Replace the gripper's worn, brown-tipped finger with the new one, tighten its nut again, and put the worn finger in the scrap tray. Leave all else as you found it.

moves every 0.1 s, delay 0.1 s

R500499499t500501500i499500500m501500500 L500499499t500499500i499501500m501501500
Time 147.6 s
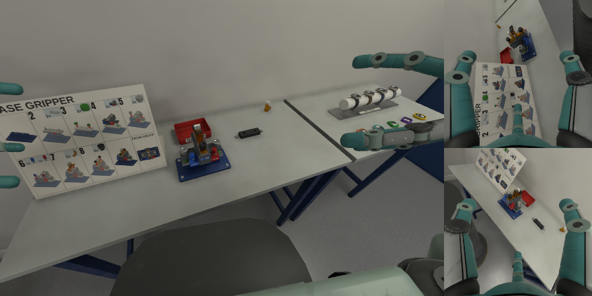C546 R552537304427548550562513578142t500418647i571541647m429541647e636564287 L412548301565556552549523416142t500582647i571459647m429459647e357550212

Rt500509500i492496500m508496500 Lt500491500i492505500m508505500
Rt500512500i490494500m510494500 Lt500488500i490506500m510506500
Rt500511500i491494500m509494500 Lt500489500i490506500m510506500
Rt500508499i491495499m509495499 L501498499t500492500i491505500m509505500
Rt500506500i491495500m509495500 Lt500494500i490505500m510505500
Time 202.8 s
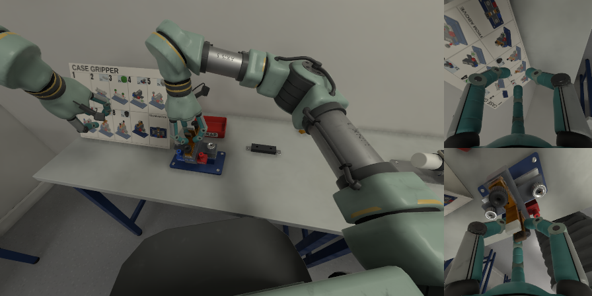C547 R475585343500600500542500409019t500480646i516512645m488507645e543542336 L408571350484583553502554416032t500524647i521488647m479488647e369537271

R502499499500495500500t500507497i491494496m508495496
R503499499500490500500
R502499499500472500500m505497498
R502498499500453501500e502492499
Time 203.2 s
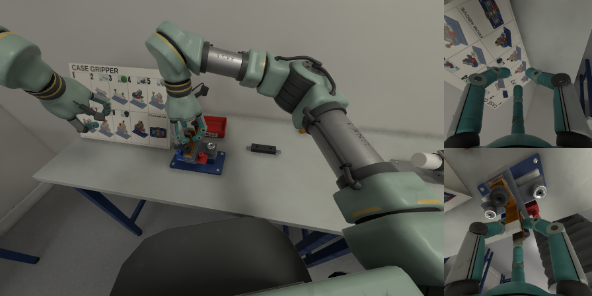C547 R475585343500600500547499412012t500484645i514508644m492505643e543542336 L408571350484583553502554416032t500524647i521488647m479488647e369537271

R501498499500440501500t500505499i496496498
R501498499500438501500t500502500i500497500m502499500
R500499498500455500500t500503499m505499498
R501499498500476500500i501499501
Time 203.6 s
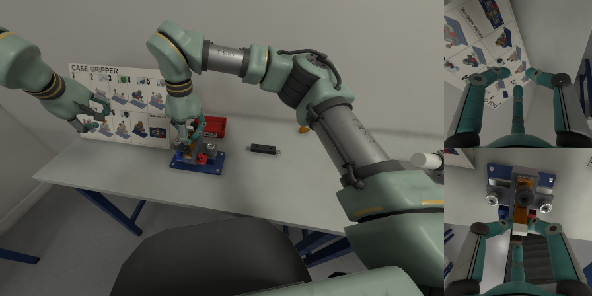C547 R475585343500600500590500457012t500484646i511508644m489505645e544538335 L408571350484583553502554416032t500524647i521488647m479488647e368537270

Ri500496500
Rt500504499i498494499m505498498
Ri497493498
R501499499500501500500i497494498
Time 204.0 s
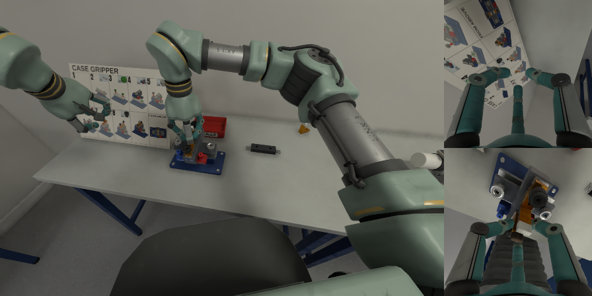C547 R475585343500600500597500477012t500484645i513510645m491505644e544536335 L407571350484583553502554416032t500524647i521488647m479488647e368537271

R500499499500505500500t500501499i499498499m502500499
R500499499500511500500t500499500i501501500m499501500
R500499499500529500500t500498500i502501500m498501500e496511502
R501499499500547500500t500496500i503502500m497502500
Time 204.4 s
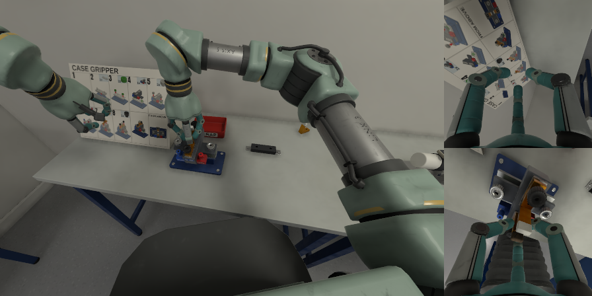C547 R475585343500600500596500471013t500484646i513510645m491505645e544536335 L408571350484583553502554416032t500524647i521488647m479488647e368537271

R501499499500560500500
R502499498500562500500t500499500m498501500
R501499498501545500500
R502499498500523500500t500499501i501499501m495503501
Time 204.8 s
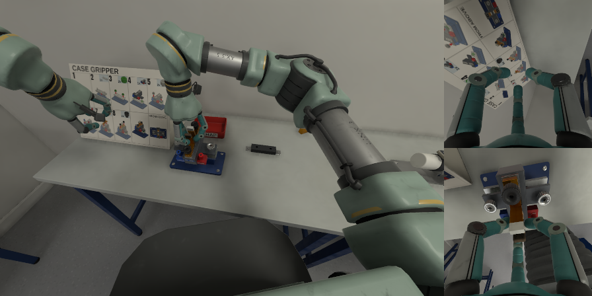C547 R475586343500600499559500419020t500480646i516512645m488507645e543541336 L408571350484583553502554416032t500524647i521488647m479488647e368537270

R502499499500507500500t500499500m495503501
hold
hold
R502499500500499500500t500502500i498497500m500500501
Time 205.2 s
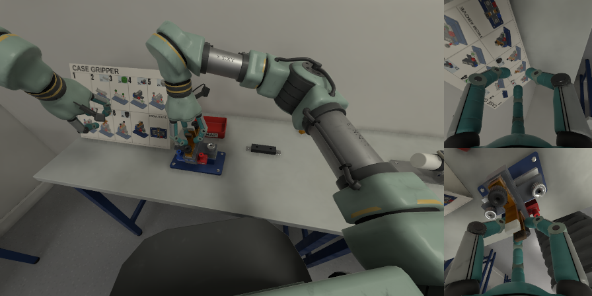C547 R475586343500600500541500409024t500479646i517511646m485508645e543543336 L408571350484583553502554416032t500524647i521488647m479488647e369537271

R502499499500497500500i498497499m500500501
R502499499500494500500t500505498i494495497m505498498
R502499499501488500500t500507497i491494495m508496496
R502499499501471500500t500507497
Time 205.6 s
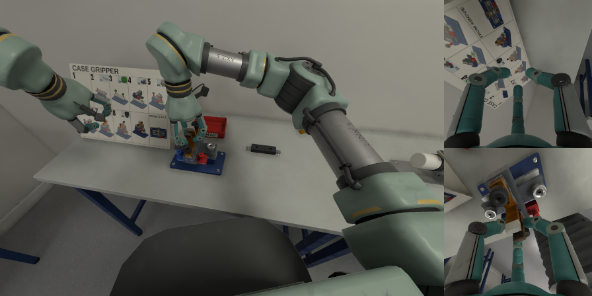C547 R475586343500600499546499411019t500481646i515509645m487507645e543542336 L408571350484583553502554416032t500524647i521488647m479488647e369537271

R501498499500452500500i493496497m505497498e500491498
R501498499500439500500
R500498499500438500500t500501500i499497500m500500501
R500498498500457500500t500502499i500495499m503499499
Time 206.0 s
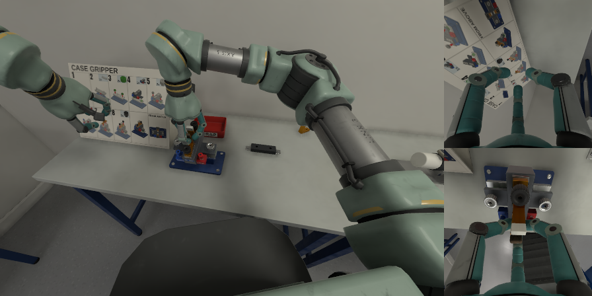C547 R475585343500600500587500451012t500484645i511508644m489506644e543539335 L407570350484583553502554416032t500524647i521488647m479488647e368537270

R501499498500478500500i501497500
R501499499500494501500t500503499i500495499m504499498
Ri498493498
Rt500504499i497492498m504499498
